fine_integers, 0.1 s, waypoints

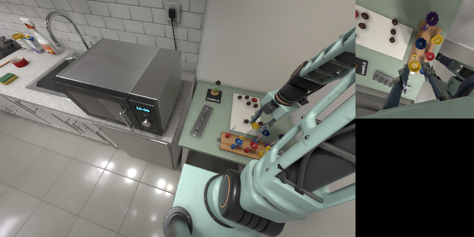R 375 -120 203, 0 -1 -100, -81 -59 0, 38. Camera -14 155 722, 51 15 -85, 29 -96 0
37522,-12031,20281,27926,-14271,68,3825

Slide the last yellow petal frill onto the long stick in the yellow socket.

37090,-11421,16942,28005,-14160,76,3642
